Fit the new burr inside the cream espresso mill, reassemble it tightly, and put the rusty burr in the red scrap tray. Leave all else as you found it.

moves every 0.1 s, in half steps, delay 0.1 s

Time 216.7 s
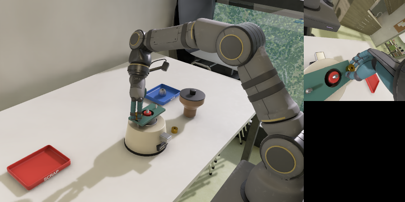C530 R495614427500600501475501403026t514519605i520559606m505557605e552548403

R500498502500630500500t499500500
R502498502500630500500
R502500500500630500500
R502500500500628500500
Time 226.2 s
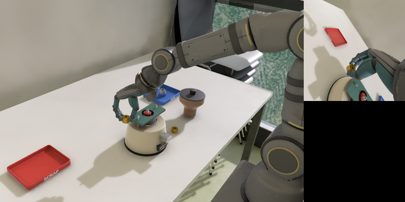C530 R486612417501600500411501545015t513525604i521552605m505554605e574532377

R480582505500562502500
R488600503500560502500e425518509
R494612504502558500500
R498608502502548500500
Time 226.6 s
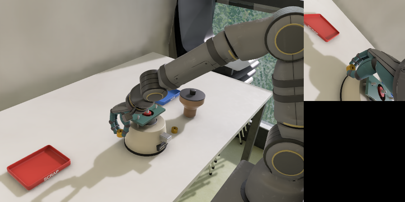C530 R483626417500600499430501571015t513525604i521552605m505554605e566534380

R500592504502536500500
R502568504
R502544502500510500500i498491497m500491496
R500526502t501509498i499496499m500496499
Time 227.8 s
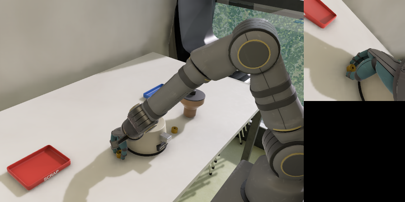C530 R483644417501600500446501584027t512520604i521559605m505560606e550540379

Ri499501500
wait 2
R500496500
R502480500
R502460500
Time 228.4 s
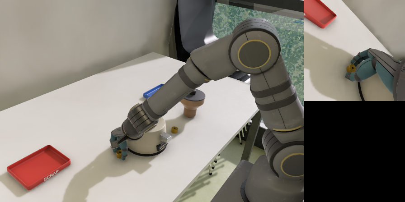C530 R483644417501600500446500584031t512518604i520561605m505561606e550540379

R502432502500496502500
R500410502500492500500
R504388506500486500500
R511376511500480500500
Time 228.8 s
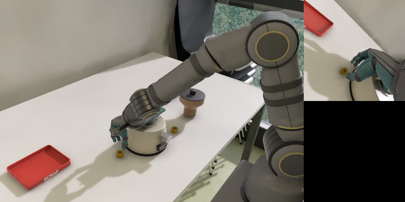C530 R483629417500600500443500582031t512518604i520561605m505561606e560536379

R532382530500474500500
R554400552500468500500t500497500i500503500m500502500
R575434574500466500500t500492500i500508500m500508500
R582464584500468500500t500486500i500513500m500513500
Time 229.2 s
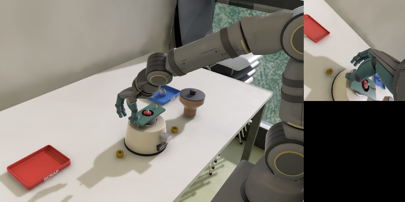C530 R489612423500600500431500573033t512517604i520562605m505562606e572532377

R573486575500474500500t500485500i500515500m500515500
R554496556500482498500
R532500532500488498500
R517500517
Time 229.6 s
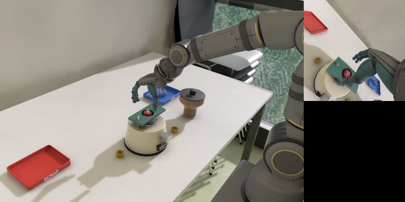C530 R502609436500600500421500561064t512501605i520578605m505578606e580532376

R507500509
hold
hold
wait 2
R500518502500498500500
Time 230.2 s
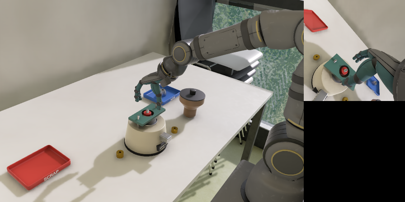C530 R503609437500600500420500561065t512500604i520578605m505578606e580532376

R500538502t501503500i500498500m500498500
R500552502i500499500m500499499
R500550502t501512500i500495500m500495499
R500534502t500501500i501500500m501500500
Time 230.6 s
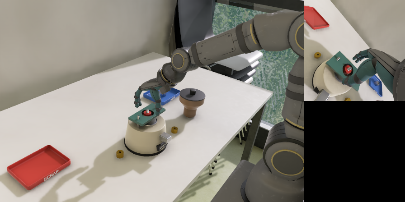C530 R502616437500600500420500560060t513504604i520577605m505576605e577532378

Rt500510500i500495500m500495500
Rt499497500i500499500m500499500
Rt500499500i500498500m500497500
Ri500495500m500495500
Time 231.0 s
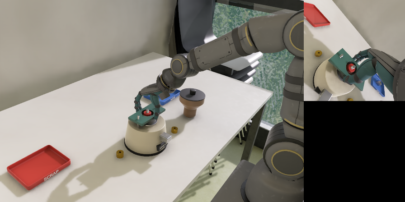C530 R502618437500600500420500560055t513505605i520574605m505573605e576532379

hold
Rm500495500
Rt500506500i500499500m500499500
Rt501516499i499495500m500495499
R502500500t501525497i499490499m500491498
Rt501526496i499488499m500488497
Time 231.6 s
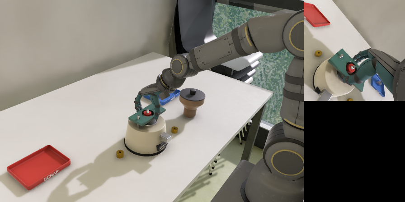C530 R503618437500600500420500560050t513507604i520571605m505571605e576532379

R500498502t501526496i499486499m500486498
R500486502
R500472502
R500460500m499487497
R500458500
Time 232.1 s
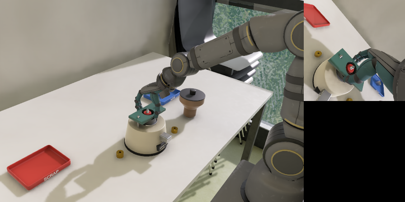C530 R503616437500600500420500560050t513507605i520570606m506570606e577532378

R500470500
hold
hold
hold
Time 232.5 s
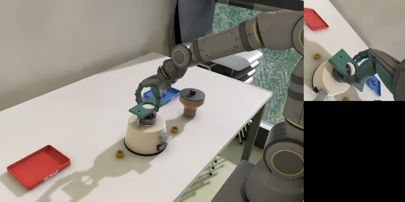C530 R503611437500600500420500560050t513507605i520570606m505570605e579532377

R487492489500504500500
R470486474500508500500
R446486446500512500500
R429492425500516500500
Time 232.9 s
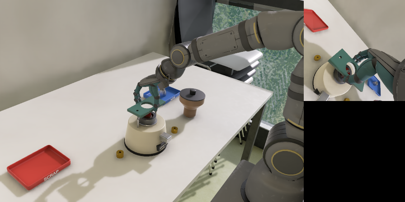C530 R499609434500600500422500562050t513507605i520570606m505570605e579532376

R433496401500520500500
R450500386500522502500
R481514380500524502500
R502532386500524502500
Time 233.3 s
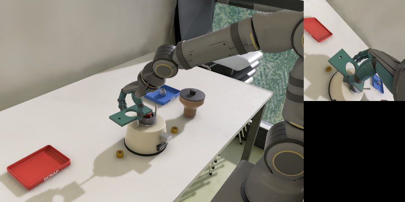C530 R489609419501600500428500570050t513507605i520570606m505570605e577532375

R512566411500522500500
R512598439500520500500
R508622467498518500500
R503626482498516502500
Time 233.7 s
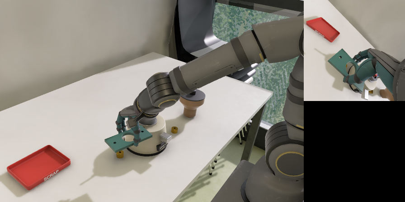C530 R491622401501600501439500580050t513507605i520570606m505570605e572532374

R503612492498514502500
R500590496
R502562500
R502540500500502500500t501520497i500490499m500490498
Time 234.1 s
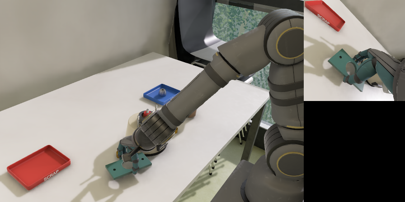C530 R491640399500600500445500584050t513507605i520570606m505570605e561535377

R502520502t500507500i500497500m500497500
R500508502t500499500i500501500m500501500
R500502502t500499500i500502500m500502500
Rt500499500i500503500m500503500
